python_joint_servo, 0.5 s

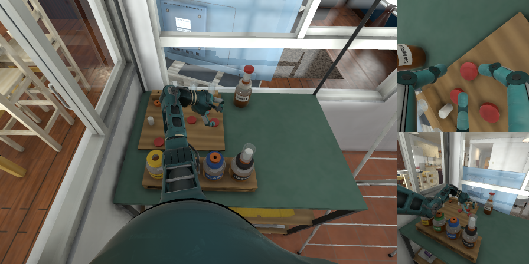R joints -2 42 56 -68 -84 -101, 632 -151 83, 9 -48 -87, -18 85 -49, 60, tips 0 -39 152, 33 19 152, -33 19 152. Torso joints 625. Base. Head -8 55. Camera 102 -10 729, 57 -8 -82, -14 -99 0
arm.servo_j([-0.039, 0.728, 0.982, -1.187, -1.468, -1.770])
arm.gripper.move(0.060)
arm.move_thumb(0.000, -0.039, 0.152)
arm.move_index(0.033, 0.019, 0.152)
arm.move_middle(-0.033, 0.019, 0.152)
torso.move(0.625)
base.move(0.000, 0.000, 0.000)
head.move(-0.140, 0.961)

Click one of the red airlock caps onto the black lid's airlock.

arm.servo_j([-0.025, 0.734, 0.922, -1.185, -1.424, -1.724])
arm.move_index(0.033, 0.020, 0.152)
arm.move_middle(-0.032, 0.019, 0.152)
head.move(-0.137, 0.961)
